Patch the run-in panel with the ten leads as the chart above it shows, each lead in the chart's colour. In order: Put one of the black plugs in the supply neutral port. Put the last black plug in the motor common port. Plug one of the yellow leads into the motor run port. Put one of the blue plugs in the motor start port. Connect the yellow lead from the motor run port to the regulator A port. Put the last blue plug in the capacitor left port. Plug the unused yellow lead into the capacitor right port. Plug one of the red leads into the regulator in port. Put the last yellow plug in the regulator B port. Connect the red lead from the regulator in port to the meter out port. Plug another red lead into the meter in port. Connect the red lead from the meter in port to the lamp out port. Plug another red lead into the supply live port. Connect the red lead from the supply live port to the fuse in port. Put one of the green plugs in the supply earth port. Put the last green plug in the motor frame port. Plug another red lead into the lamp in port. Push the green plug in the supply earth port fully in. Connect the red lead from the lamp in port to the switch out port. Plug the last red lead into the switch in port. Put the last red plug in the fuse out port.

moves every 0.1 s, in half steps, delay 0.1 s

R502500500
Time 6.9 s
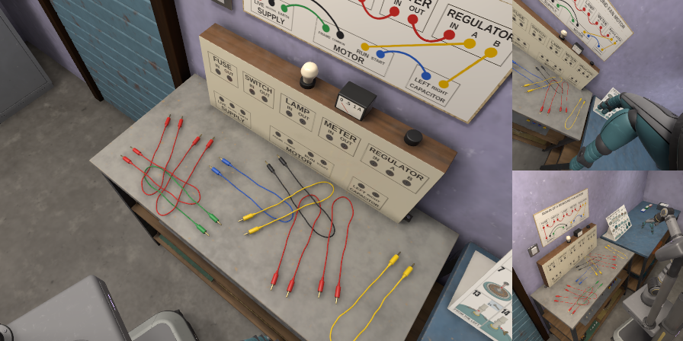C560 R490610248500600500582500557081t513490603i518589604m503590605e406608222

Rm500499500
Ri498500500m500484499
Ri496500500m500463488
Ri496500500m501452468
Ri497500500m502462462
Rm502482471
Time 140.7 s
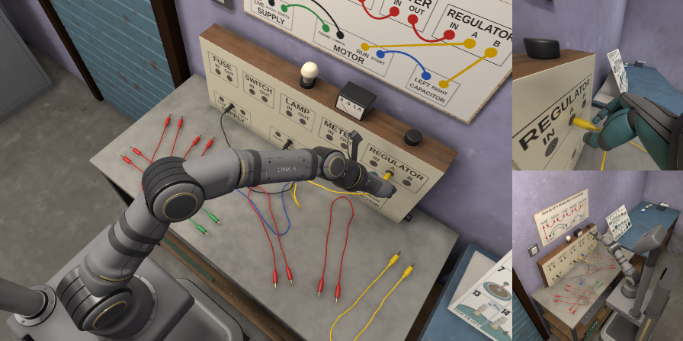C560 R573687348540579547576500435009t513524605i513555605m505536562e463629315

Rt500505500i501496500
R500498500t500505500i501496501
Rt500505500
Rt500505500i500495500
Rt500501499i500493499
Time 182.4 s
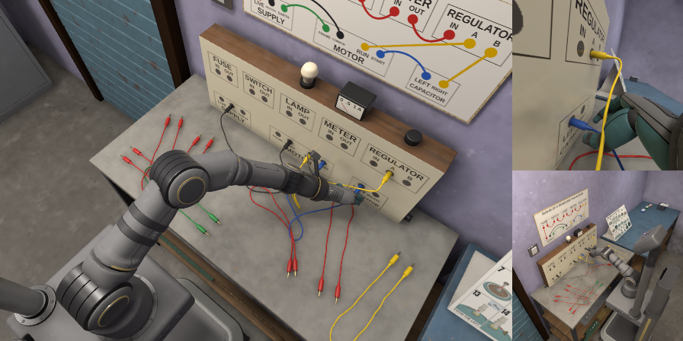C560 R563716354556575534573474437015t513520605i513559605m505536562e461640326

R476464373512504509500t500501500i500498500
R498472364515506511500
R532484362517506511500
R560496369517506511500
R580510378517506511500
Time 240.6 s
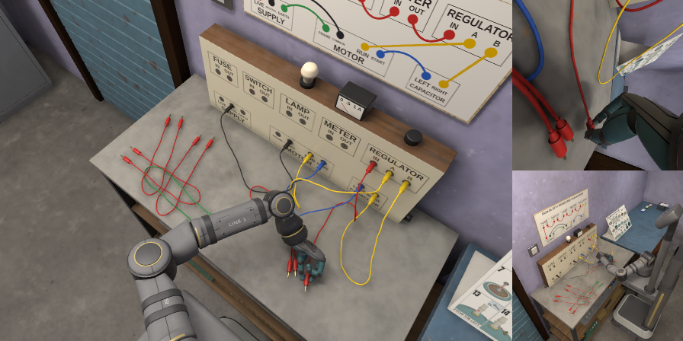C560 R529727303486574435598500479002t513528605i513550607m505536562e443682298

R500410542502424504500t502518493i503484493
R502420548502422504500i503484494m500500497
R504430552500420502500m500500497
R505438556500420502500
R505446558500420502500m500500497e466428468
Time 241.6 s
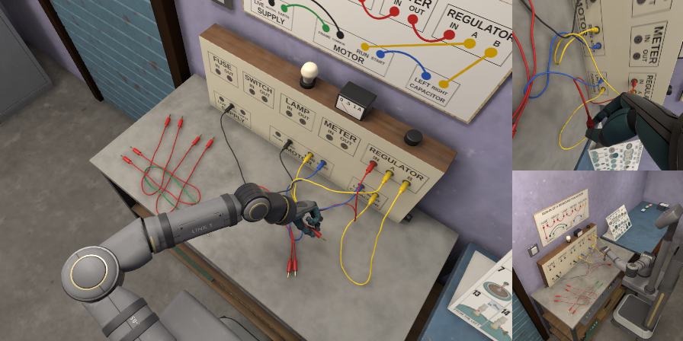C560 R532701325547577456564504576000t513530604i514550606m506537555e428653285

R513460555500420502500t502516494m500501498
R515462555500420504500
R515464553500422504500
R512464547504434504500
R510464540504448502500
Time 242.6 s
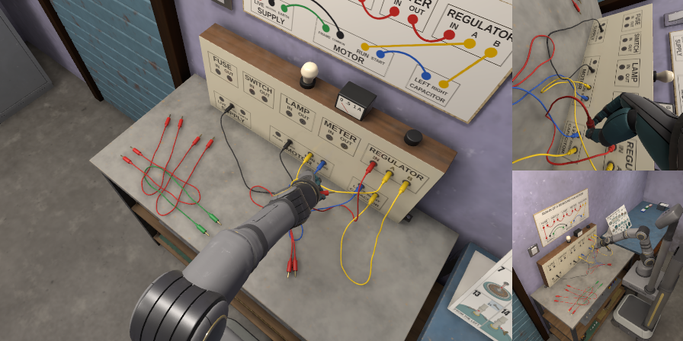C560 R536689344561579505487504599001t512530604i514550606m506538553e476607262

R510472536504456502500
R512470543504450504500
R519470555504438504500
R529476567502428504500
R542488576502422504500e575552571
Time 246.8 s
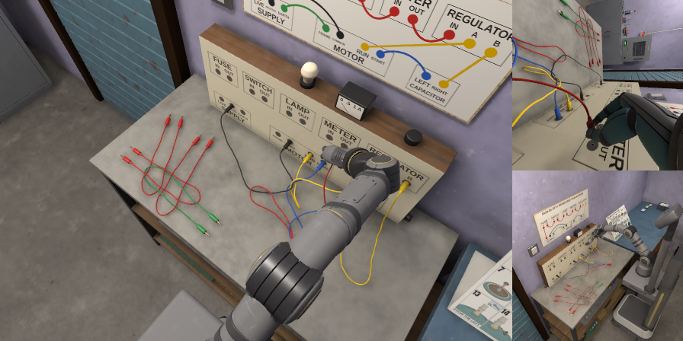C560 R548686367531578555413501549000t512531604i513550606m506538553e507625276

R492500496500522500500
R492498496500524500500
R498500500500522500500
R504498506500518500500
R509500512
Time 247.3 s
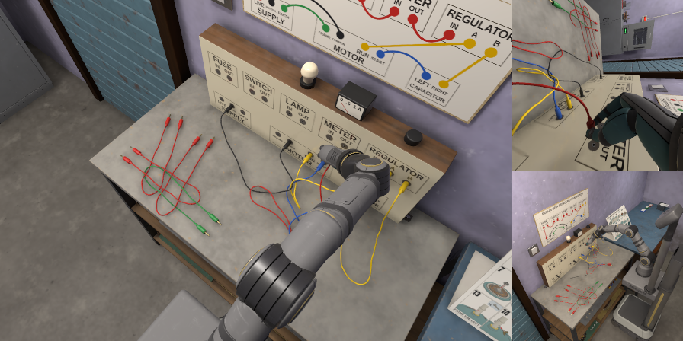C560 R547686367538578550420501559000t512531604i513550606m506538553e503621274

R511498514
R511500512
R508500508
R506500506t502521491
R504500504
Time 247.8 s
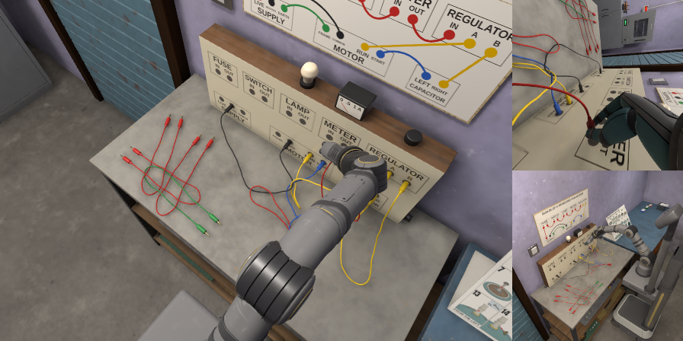C560 R548686369540578548423501563000t512531604i513550606m506538553e503622276

hold
R504500502
hold
hold
hold
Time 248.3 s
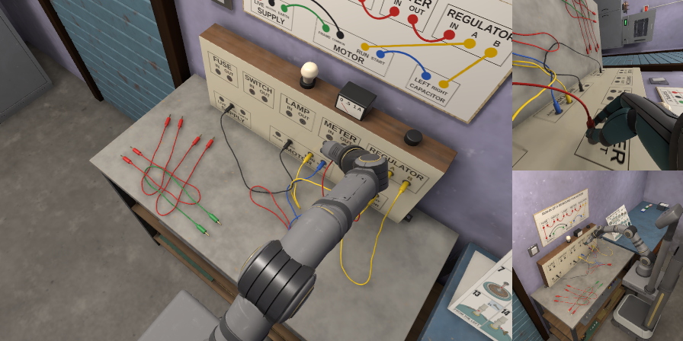C560 R549686370540578548422501563000t512531604i513550606m506538553e504623276

R504500502t503522490i504478490
R506500504
R506500504
R508502504
R506502506
R504502508
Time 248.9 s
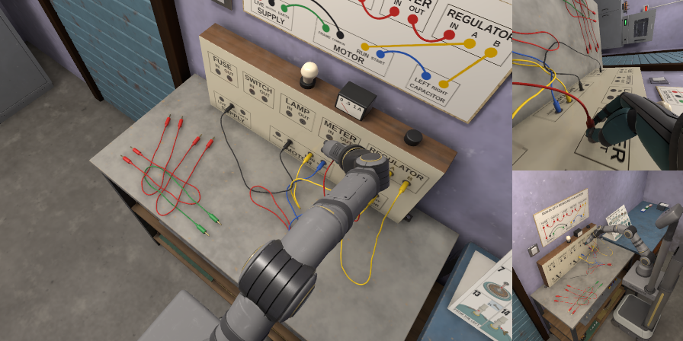C560 R550686370540578548422501563000t513531604i514550606m506538553e504624277

R502498508
hold
R504496504
hold
hold
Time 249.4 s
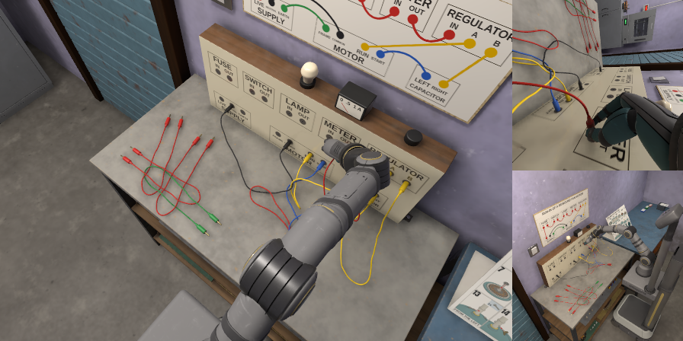C560 R550686371540578548423501563000t513531604i514550606m506538553e505624277

R504500502
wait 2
Rt501511496i501488496
R502502500t500499500i500499500
R498502496500498500500i500501500
R491502488500496502500t500499500i500502500
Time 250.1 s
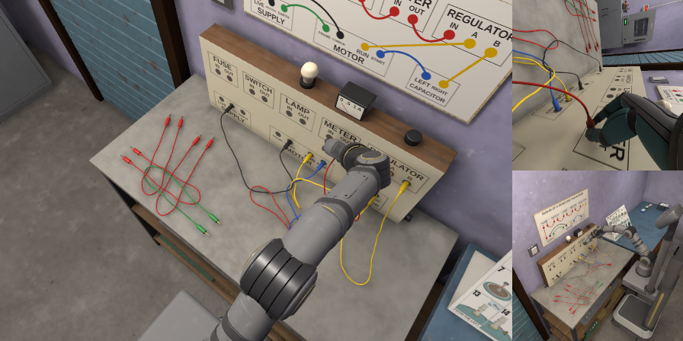C560 R550686371540578548422501563001t513530604i514550606m506538553e505625277

R485502481498494502500t500499500i500502500
R481504477498492504500t500498500i500502500
R485502483t500494500i499504499m500499503
R492502490t500495500i499503499m500499506
Rt500497500i499502499m500499507
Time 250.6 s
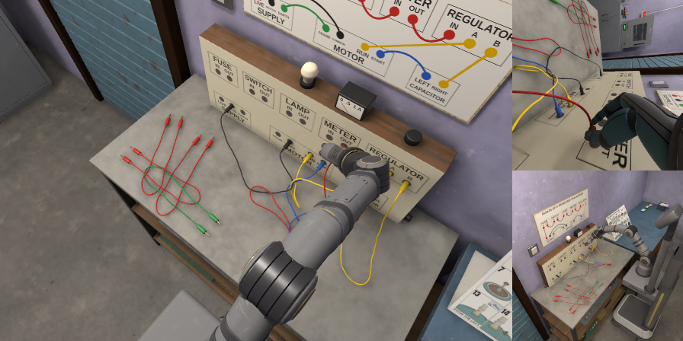C560 R548687368537579549420500560006t513527605i514554606m506537553e504623275

hold
Rm500500504
Ri500499500m500500502
R502498498t500506500i500495500m500500502
Rt500505500
R504496498t500505500i500495500
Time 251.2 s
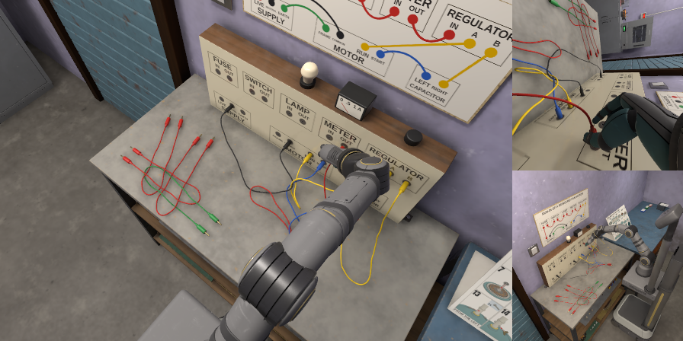C560 R547687368537579549420500560009t513524605i513555605m506536561e504623275

Rt500505500i500495500
R502498500t500505500i501495500
Rt500505500i501495500
Rt500505500i500498500
Rt500508497i501491497
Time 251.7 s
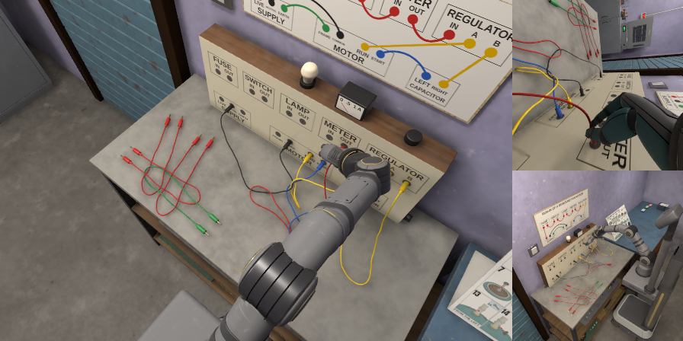C560 R547687368537579549420500560000t513531605i514548606m506536562e504623275

R504500502t502517493i503482492m500500498
R508498508t503524487i505475486m500500497
R510498510t503526487i505474486
R513496511t503527487i505473486m500500497
R515498511t503527486i505473485m500500497
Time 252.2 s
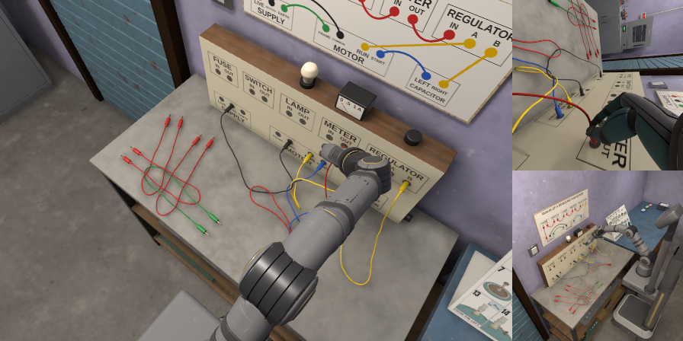C560 R548687368536579549420500560000t514533604i514546605m506536560e505623276

R516498509
Rm500500497
R510500508
R508500508
R508502506500500498500m500500498
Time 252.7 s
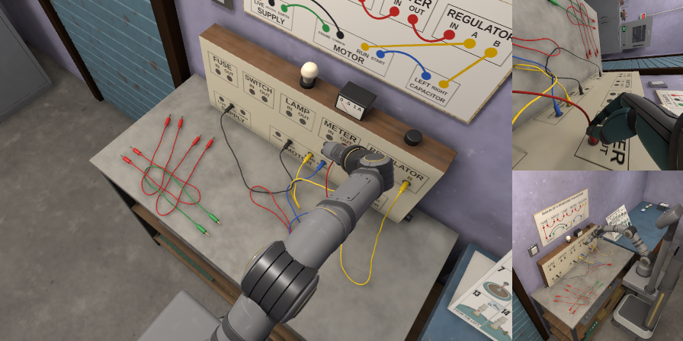C560 R549686369536579549420500559000t514534604i514546605m506536556e505625277

hold
hold
hold
R504502502t502523489i505476487m500501500
R500504498t500507496i502492495m500500502
R498502496t499487500i499511499m500500506
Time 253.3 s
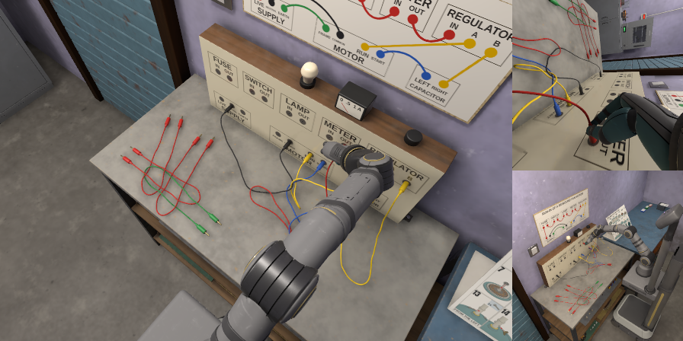C560 R549686369536579549419500559000t514534604i514546605m506537554e505624277

R498498494t499481500i499518500
R491478486500502500500t499479500i498520500
R483458473500508500500t499487501i499512501
R472448453500528500500t500495500i500504500m499500503
R463452436500550500500i500499500
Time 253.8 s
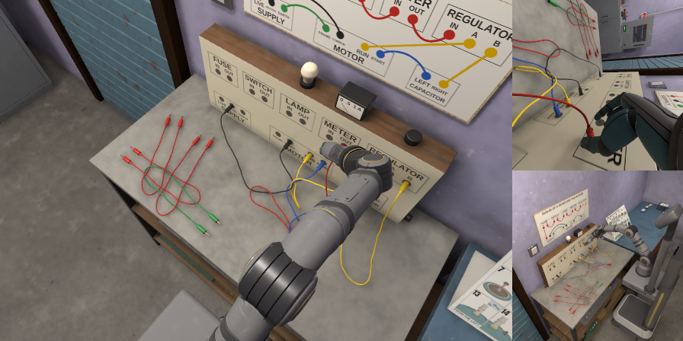C560 R548684367537579549420500560024t513514604i512565605m506536560e503621274

R458474424500568498500
R460498418500576498500i500499500m500500501
R464522420498578498500
R472536425498576498500
R479536443498564498500
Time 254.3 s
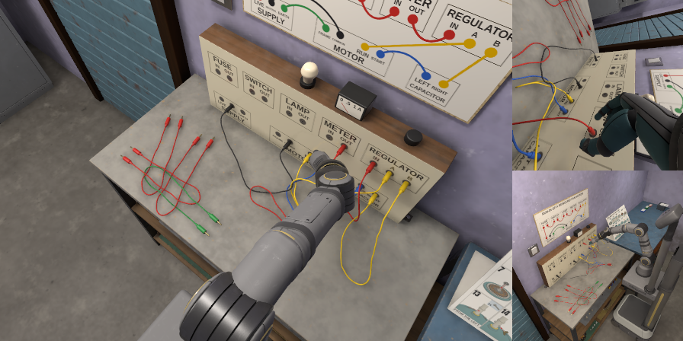C560 R541680353555578529452501588024t513514604i513565605m505536562e487608260

R488530461498548498500
R491522474500534498500
R495520478500530498500
R495520480500528498500
R493520478498530498500
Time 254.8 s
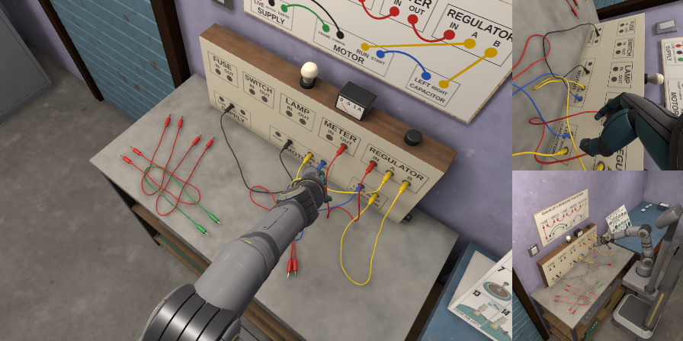C560 R538686343562578508485502599024t513514604i513565605m505536562e479606258

R491522474498538498500
R490522468500546498500
R488524463500556496500e343568573
R486528455500564496500e322612584
R484534451500572494500e314658587
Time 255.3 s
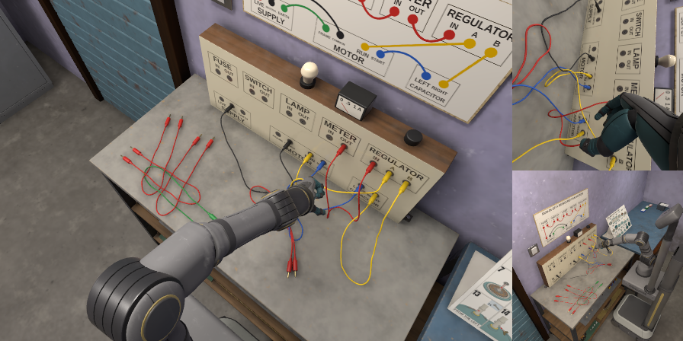C560 R536691337562578490512503599024t513514604i513565605m505536562e459611268

R483538447502578494500
R483542445502580494500
R485546441500582496500
R487550441500582496500
R487552439500582496500
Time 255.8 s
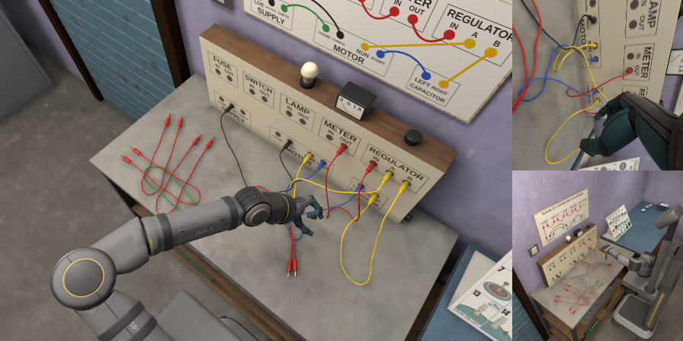C560 R532699325551576460560502580024t513514604i513565605m505536562e428645282

R489556438500580496500
R489560438498580498500
R491568440498580498500e532586533
R491578446498580498500
R494584452500574498500
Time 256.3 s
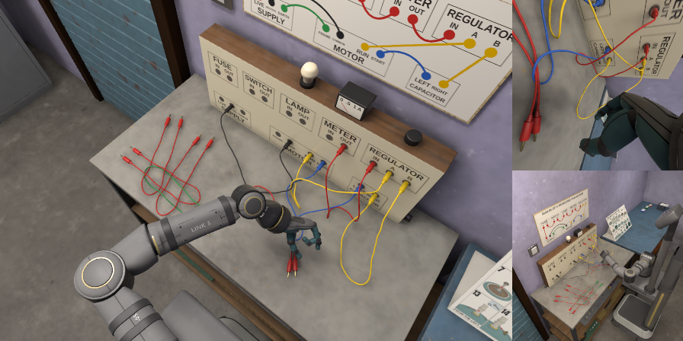C560 R528710312523575438593501537024t513514604i513565605m505536562e427669288

R496584464500560498500
R499572476500540500500
R499546488500522500500
R502522496
hold
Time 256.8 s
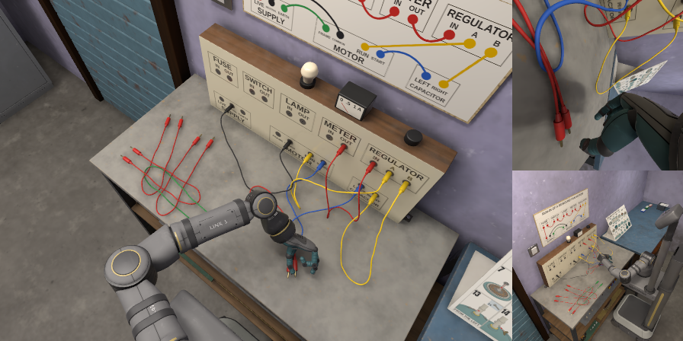C560 R526726305499574433600500499024t513514604i513565605m505536562e434679293

hold
hold
R502508496
R502518492
R502526490500502500500
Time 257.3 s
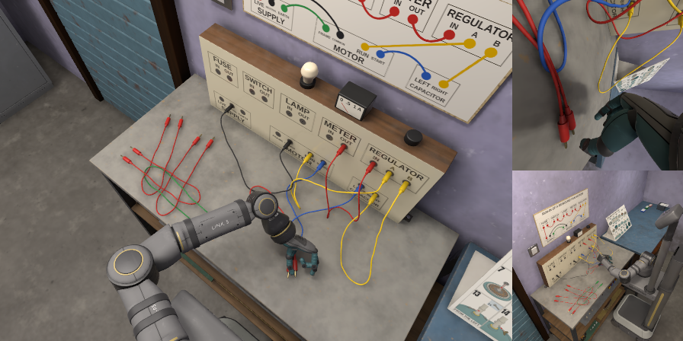C560 R526727305498574433600500497024t513514604i513565605m505536562e435679293

R502528492e504520498
R502524496
R502520498
R496514500
R492508500
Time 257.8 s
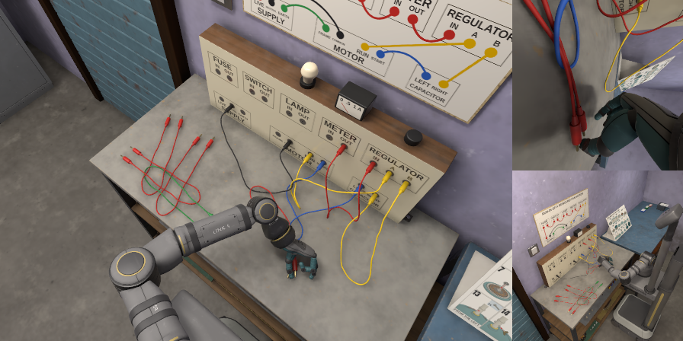C560 R526732304498574433600500496024t513514604i513565605m505536562e435682293

R484502503
R478500505
R474500507
R474500507
R480500505
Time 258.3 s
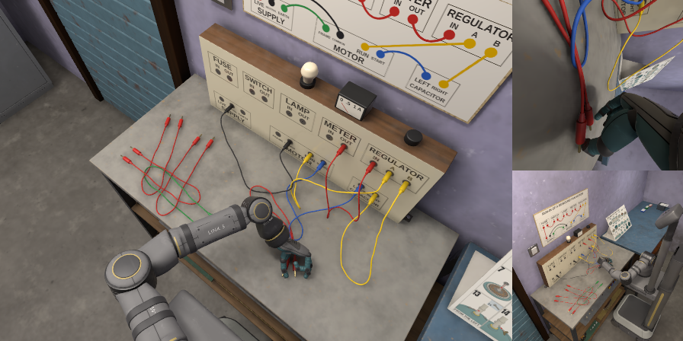C560 R522733305498574433600500497024t513514604i513565605m505536562e433682291

R486500505
R496498502
R508498500
R516498497
R522498495
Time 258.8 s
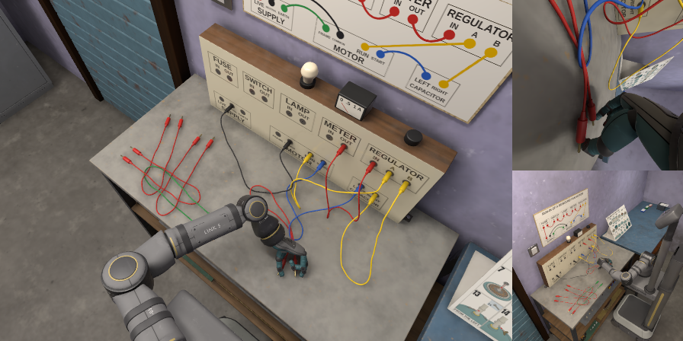C560 R520732306498574433600500496024t513514604i513565605m505536562e432682291

R518498497
hold
R506500498
hold
R502500498
